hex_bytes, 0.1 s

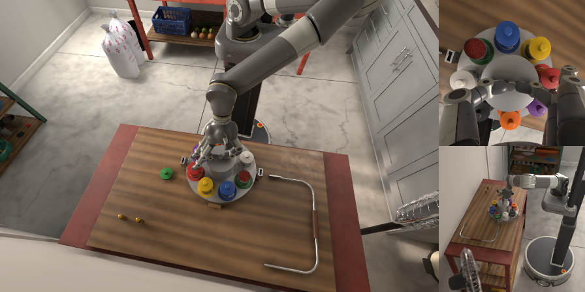R -7 686 344, -3 95 -32, -99 -9 -15, 11, tips 0 -20 157, 30 101 174, 0 15 160, -30 101 174. Base. Camera 834, -1 87 50, 100 2 0

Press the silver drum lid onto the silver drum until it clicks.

7E57FA84C800800800FFF800800800800800800800800800800800800800800800
